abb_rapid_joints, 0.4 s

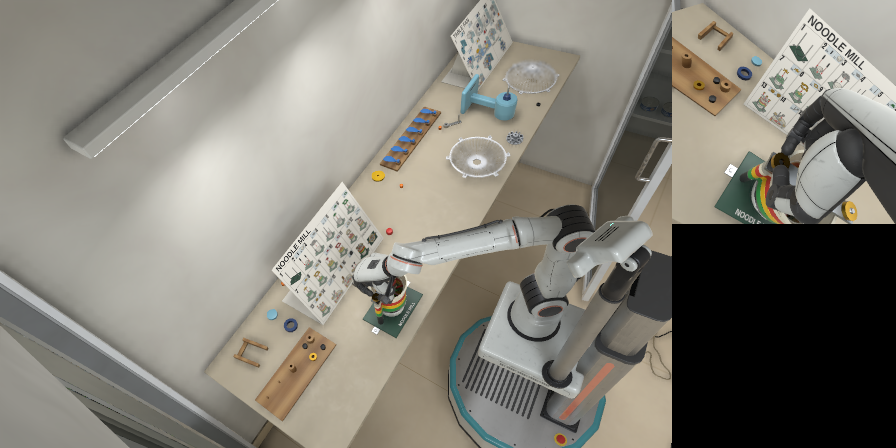R joints -34 -6 105 -38 65 26, 510 262 191, -11 3 -99, 99 -2 -11, 8, tips 25 45 155, 25 84 156, 9 64 89, -15 61 80, -31 59 72. Torso joints 408. Base. Camera 88 814 1527, 41 -44 -80, -85 -50 -16
MoveAbsJ [-34.5,-5.5,105.0,-37.9,65.2,26.1], vmax, fine, tool0;
g_MoveTo 8.3;
Set_thumb [24.6,44.6,154.8];
Set_index [25.3,84.4,156.4];
Set_middle [9.2,63.9,89.1];
Set_ring [-14.5,60.8,79.6];
Set_little [-31.0,59.0,72.4];
Set_torso [407.5];
Set_base [0.0,0.0,0.0];

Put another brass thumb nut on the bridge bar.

MoveAbsJ [-35.2,-5.1,104.6,-40.1,66.9,29.7], vmax, fine, tool0;
g_MoveTo 12.4;
Set_thumb [24.5,41.3,154.8];
Set_index [25.3,87.5,156.3];
Set_middle [9.2,64.0,89.0];
Set_ring [-14.9,61.3,79.3];
Set_little [-30.3,58.9,72.4];
